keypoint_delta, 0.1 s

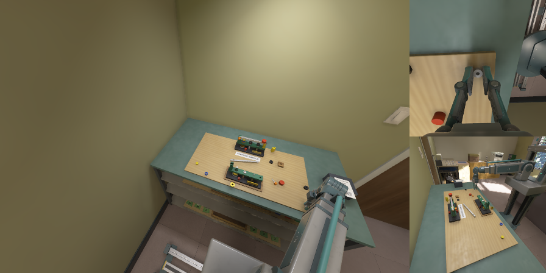R 582 817 291, 0 100 0, -37 0 -93, 16. Base. Camera 844, 0 69 73, 100 0 0

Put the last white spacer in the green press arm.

R494483503494500486506500516 B500500500
